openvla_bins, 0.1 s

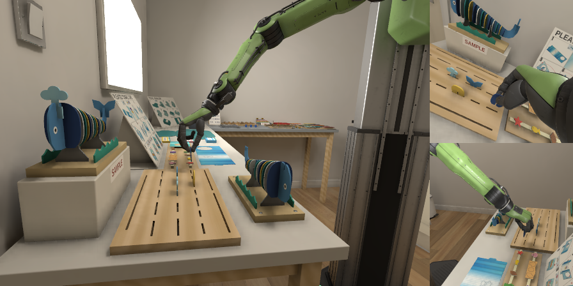R -77 17 747, -3 100 -4, -98 -4 -17, 0, tips 16 42 123, 22 56 125, 4 55 124, -10 40 66. Base. Camera 250, 3 -98 -18

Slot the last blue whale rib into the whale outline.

133 128 122 129 114 124 0 128 128 128 128 128 128 128 128 128 128 128 128 128 128 128
